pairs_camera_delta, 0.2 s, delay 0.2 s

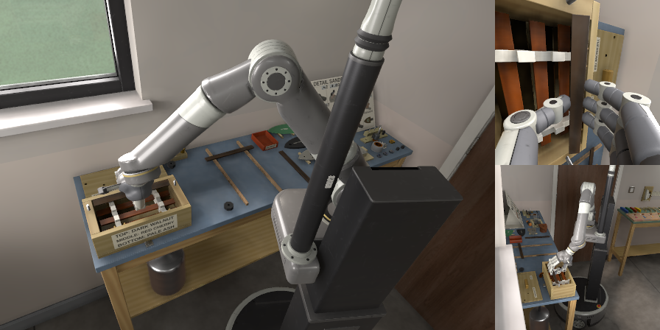R -369 84 1012, -38 29 88, -34 -93 16, 18, tips 0 -23 176, 30 18 178, 0 18 178, -30 19 179. Base. Camera 866, 11 -77 -63

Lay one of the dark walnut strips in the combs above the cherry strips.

position x=-3 y=+14 z=+15 rotation rx=-0.2 ry=+0.2 rz=-0.4 grip=-15 thumb thumb_x=+0 thumb_y=+9 thumb_z=-3 index index_x=+0 index_y=-3 index_z=-1 middle middle_x=+0 middle_y=-5 middle_z=-1 ring ring_x=+0 ring_y=-3 ring_z=-1 | base forward=+0 left=+0 turn_left=+0.0
